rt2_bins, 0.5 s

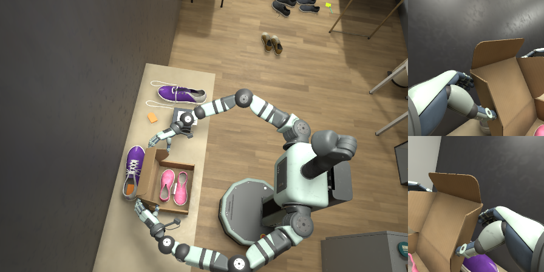R 702 -57 1122, 17 75 -64, 86 21 47, 74, tips 14 -1 105, 11 90 103, 2 82 105, -11 81 102. L 699 199 1128, 20 -75 -63, -86 17 -48, 74, tips 14 1 105, 11 -91 102, 2 -81 105, -11 -81 102. Base. Camera 539 381 2364, -3 -40 -91, -99 -13 9

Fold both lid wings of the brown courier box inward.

0 128 128 128 130 130 130 101 127 142 128 126 125 128 127 125 128 128 126 128 128 129 127 127 130 127 65 127 128 128 130 136 129 128 128 128 128 128 128 128 128 128
